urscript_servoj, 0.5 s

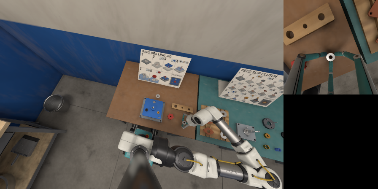R joints 91 89 -93 138 -94 87 11, 287 -305 23, 0 0 -100, -80 -60 0, 29, tips 0 -22 199, 18 10 199, -17 10 199. Torso joints 315. Base. Camera 83 7 954, 34 11 -93, 30 -95 -1
servoj([1.5873, 1.5620, -1.6149, 2.4023, -1.6453, 1.5112, 0.1972])
rq_move(212)
set_thumb([0.000, -0.022, 0.199])
set_index([0.018, 0.010, 0.199])
set_middle([-0.017, 0.010, 0.199])
set_torso([0.315])
set_base([0.000, 0.000, 0.0000])

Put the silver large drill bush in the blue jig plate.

rq_move(238)
set_thumb([0.000, -0.009, 0.195])
set_index([0.002, 0.001, 0.194])
set_middle([-0.001, 0.001, 0.193])
